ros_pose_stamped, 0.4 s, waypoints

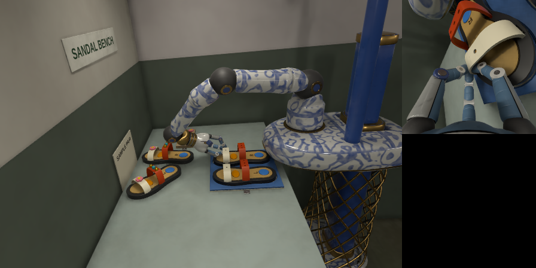R 394 -46 48, -84 -27 -48, 48 5 -87, 0, tips 0 -7 145, 10 5 146, -6 3 146. Base. Camera 403 989 638, 7 -89 -44, -100 -4 -9
pose: {position: {x: 0.3939, y: -0.0463, z: 0.0483}, orientation: {x: -0.542, y: -0.666, z: 0.428, w: 0.281}}
gripper: {position: 0.0003}
thumb: {thumb_x: 0.0000, thumb_y: -0.0070, thumb_z: 0.1453}
index: {index_x: 0.0096, index_y: 0.0053, index_z: 0.1457}
middle: {middle_x: -0.0056, middle_y: 0.0034, middle_z: 0.1456}
base: {forward: 0.0000, left: 0.0000, turn_left: 0.000}

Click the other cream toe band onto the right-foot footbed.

pose: {position: {x: 0.3939, y: -0.0464, z: 0.0485}, orientation: {x: -0.541, y: -0.667, z: 0.428, w: 0.280}}
gripper: {position: 0.0011}
thumb: {thumb_x: 0.0000, thumb_y: -0.0083, thumb_z: 0.1454}
index: {index_x: 0.0107, index_y: 0.0056, index_z: 0.1459}
middle: {middle_x: -0.0063, middle_y: 0.0040, middle_z: 0.1453}
